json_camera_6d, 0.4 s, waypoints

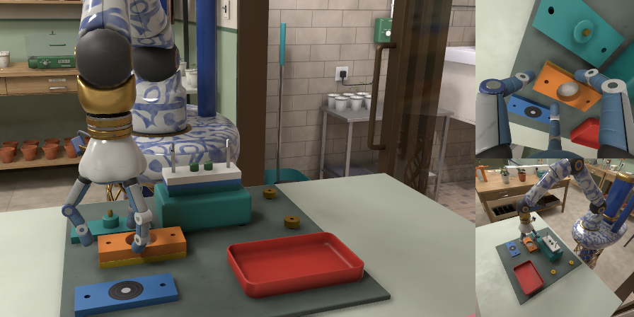R -173 109 703, 0 95 31, 96 -9 28, 72, tips 0 -43 146, 38 22 146, -38 22 146. Base. Camera 365, 1 -95 -30
{"arm": {"position": [-0.173, 0.109, 0.703], "rotation": [-0.292, -0.292, 0.911, 0.956, -0.088, 0.279], "gripper": 0.072, "thumb": [0.000, -0.043, 0.146], "index": [0.038, 0.022, 0.146], "middle": [-0.038, 0.022, 0.146]}, "base": [0.000, 0.000, 0.000]}

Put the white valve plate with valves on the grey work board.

{"arm": {"position": [-0.153, -0.006, 0.695], "rotation": [-0.293, -0.293, 0.910, 0.956, -0.088, 0.279], "gripper": 0.072, "thumb": [0.000, -0.043, 0.146], "index": [0.038, 0.022, 0.146], "middle": [-0.038, 0.022, 0.146]}, "base": [0.000, 0.000, 0.000]}
